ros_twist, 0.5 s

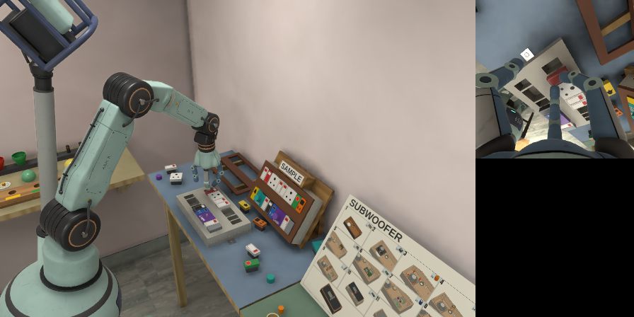R 425 229 876, 0 0 -100, 53 -85 0, 48, tips 0 -62 146, 15 8 146, -15 9 147. Base. Camera 60 -991 1735, 31 80 -51, 93 -38 -2

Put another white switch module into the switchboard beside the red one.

twist: {linear: {x: -0.040, y: 0.170, z: 0.018}, angular: {x: 0.00, y: 0.00, z: 0.66}}
gripper: {position: 0.049}
thumb: {thumb_x: 0.000, thumb_y: 0.000, thumb_z: 0.000}
index: {index_x: 0.000, index_y: 0.000, index_z: 0.000}
middle: {middle_x: 0.000, middle_y: 0.000, middle_z: 0.000}
cmd_vel: {linear: {x: 0.000, y: 0.000}, angular: {z: 0.000}}
